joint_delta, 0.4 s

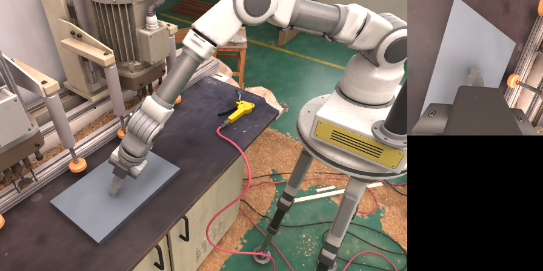R joints -45 67 15 74 -59 21 -8, 454 539 34, 36 28 -89, 87 25 43, 0. Torso joints 404. Camera -55 821 689, 45 -60 -66, -80 -60 0

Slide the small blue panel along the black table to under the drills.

R518442412632461386551500
